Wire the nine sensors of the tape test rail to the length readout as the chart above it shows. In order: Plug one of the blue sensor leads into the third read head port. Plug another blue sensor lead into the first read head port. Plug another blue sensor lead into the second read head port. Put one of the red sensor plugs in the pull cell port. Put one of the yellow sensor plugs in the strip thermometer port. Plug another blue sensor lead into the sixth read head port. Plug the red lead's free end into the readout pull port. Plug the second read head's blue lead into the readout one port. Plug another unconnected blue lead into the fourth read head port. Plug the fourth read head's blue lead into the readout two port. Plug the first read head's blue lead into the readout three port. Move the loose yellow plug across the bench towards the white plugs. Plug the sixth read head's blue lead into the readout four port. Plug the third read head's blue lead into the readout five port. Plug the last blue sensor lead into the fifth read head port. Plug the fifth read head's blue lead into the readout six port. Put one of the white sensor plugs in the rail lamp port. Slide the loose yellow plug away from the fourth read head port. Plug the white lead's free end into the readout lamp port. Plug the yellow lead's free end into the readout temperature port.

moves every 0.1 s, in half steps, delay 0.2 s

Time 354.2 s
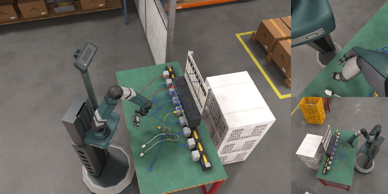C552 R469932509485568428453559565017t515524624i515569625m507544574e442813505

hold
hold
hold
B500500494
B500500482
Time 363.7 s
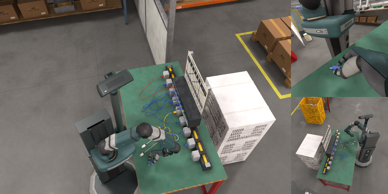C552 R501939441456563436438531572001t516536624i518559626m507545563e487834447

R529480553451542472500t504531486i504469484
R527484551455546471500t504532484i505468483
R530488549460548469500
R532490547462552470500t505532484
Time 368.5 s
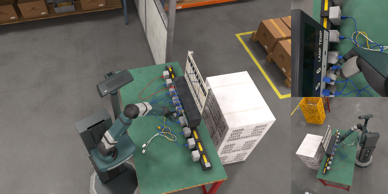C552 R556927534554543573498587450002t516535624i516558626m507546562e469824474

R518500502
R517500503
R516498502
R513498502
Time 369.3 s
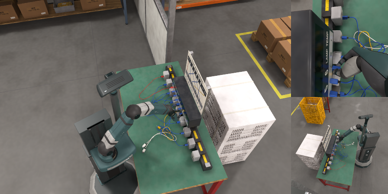C552 R561926535555545571495586450002t516535624i516558626m507546562e472827475

Rt504526489i505474488
Rt505529487i506471485
Rt505532485i507468483
Rt505533484i507467482
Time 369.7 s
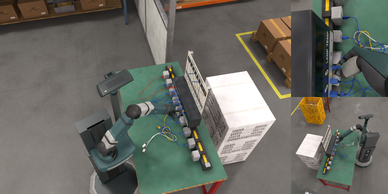C552 R562926535555545571495586450001t516536624i516558625m507545563e472827475

Rt505534483i507466481
R504500502
R507500502
R511498503
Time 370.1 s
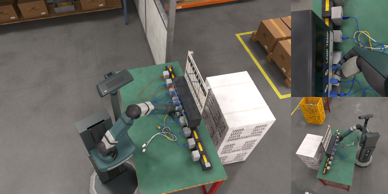C552 R562926535555545571495586450000t516536624i516558625m507545563e472827475

R513498505
R514498506
R515496507
R518496507
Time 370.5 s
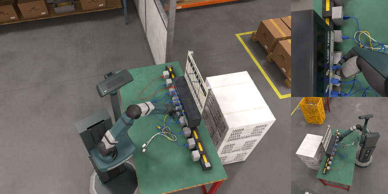C552 R562926535554545571494586450000t515537624i516558625m507545563e472828475

R521496510
R521494510501502499500t505534483
R517494509
hold
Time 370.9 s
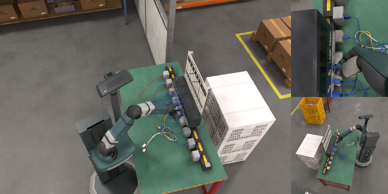C552 R564926536555545570493586450000t514539623i515560626m507545563e473829475

hold
hold
R507498504t503517493i504479492
R501500501t500499500i500499500
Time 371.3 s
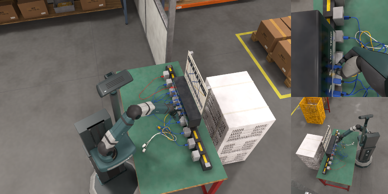C552 R564926536555545570493586450000t513539623i515561626m507545563e473829476

R500500500t500498500i499502500
Rt500496500i499503500
Rt500491500i499506499m500500502
R497498500t501489501i500506499m500497504
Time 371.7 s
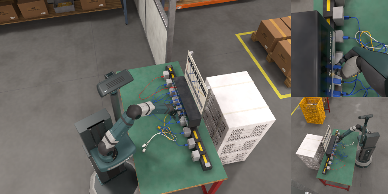C552 R564926536555545571494586450004t513536623i515564626m507545563e473828475

R489492488t501492501i500503499m499499507
R479482478i500499500m499500506
R467466468500502500500m500500506
R460454467t501500500m500500505
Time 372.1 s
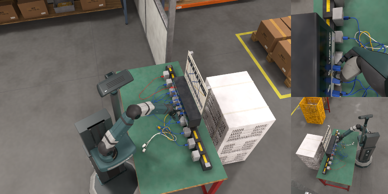C552 R561923533555544570494586450014t514527624i515568625m506543570e471826474

R461454471i500499500m500500502
R466462480m500501502
R476474487
R486482491
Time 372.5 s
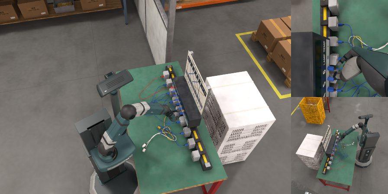C552 R554914527556544570494587450014t515527624i515567626m506543573e462817468

R493490496
hold
R497498500
hold
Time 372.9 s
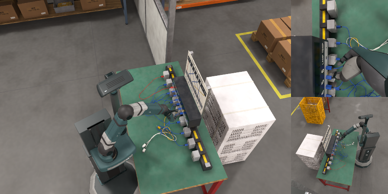C552 R552913526556545570494586450014t515527624i515567626m507544574e460816466

hold
hold
R476502487493488501500t500498501i500502500
R448502472484476501500
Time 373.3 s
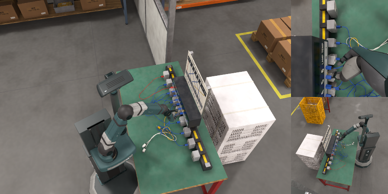C552 R552913526556545570494586450014t515527624i515567626m507544574e460815466

R416502456479464501500t500498500
R399502447473454501500
R389504443470448504500
R389506440472448505500
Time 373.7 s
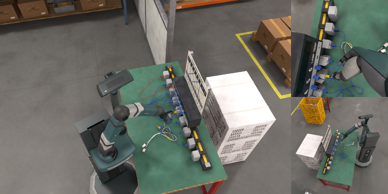C552 R533914516535557574510576436017t515525624i515569626m507544574e451810460

R401506429473448507500
R418508412472450508500
R448508394474458511500
R477508381477466514500
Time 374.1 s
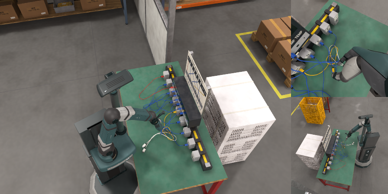C552 R515915502509571570530565430017t515524624i515569626m507544574e438804451

R491510373480472514500
R493510368484476515500
R484510368487480515500
R476510368491480517500
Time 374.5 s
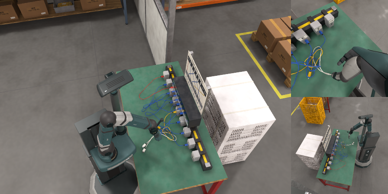C552 R511918476489580559540558429017t515524624i515569626m507544574e436803446

R469510369493480518500
R462510370497482517500
R453512376500484517500
R443512380502484517500
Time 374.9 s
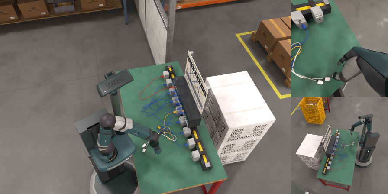C552 R504920449471581552543559431017t515524624i515569626m507544574e436803441

R436512387505486517500
R430512392510488516500
R424512398511488514500
R420512405514490512500
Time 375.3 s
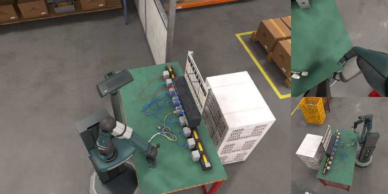C552 R489922421456573551542568439017t515524624i515569626m507544574e437804436

R416512412517492509500
R410514418520492509500
R405514422521492505500
R404514429523494500500
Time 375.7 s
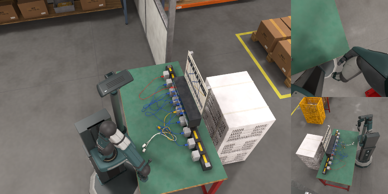C552 R469924401448563558540578451017t515524624i515569626m507544574e437805427

R399512436523494498500
R398512440524494493500
R392512445526494489500
R391512450524494485500
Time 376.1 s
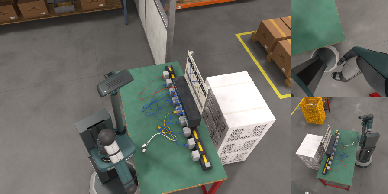C552 R446927387448554566545583467017t515524624i515569626m507544574e435808415

R386514457523492481500
R385514464522490476500
R382512472520490472500
R380512479518490466500
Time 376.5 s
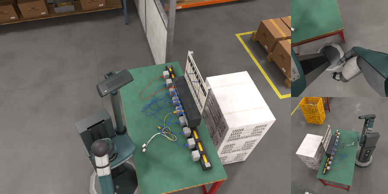C552 R420929378453550573559579484017t515524624i515569626m507544574e425813401

R379512489515488464500
R377510499512486458500
R381508520508484451500
R386506546503482445500
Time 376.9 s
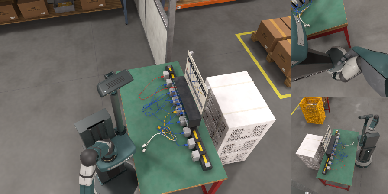C552 R393931377462555575580559497017t515524624i515569626m507544574e408819392

R398502570497484442500
R409500584493488440500
R428498581488494447500
R443498568487498457500
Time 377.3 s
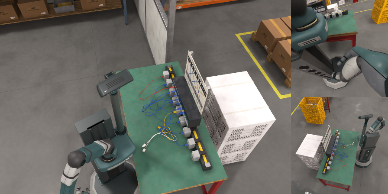C552 R374932390478567571596526505017t515524624i515569626m507544574e389823395

R462498547489500471500
R475500529492500480500
R486500514496500490500
R494500506499500496500
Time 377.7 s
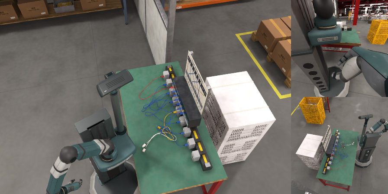C552 R365932401496576565600502504017t515524624i515569626m507544574e379825401

hold
hold
hold
hold
